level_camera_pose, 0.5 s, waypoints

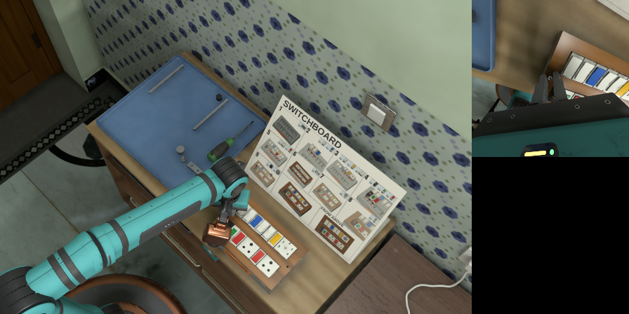R -18 1440 596, 0 100 0, 99 0 -16, 13. Camera 1500, 0 88 47, 100 0 0
R495860399500600500599500484013

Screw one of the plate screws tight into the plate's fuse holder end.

R495860399500600500542500591013
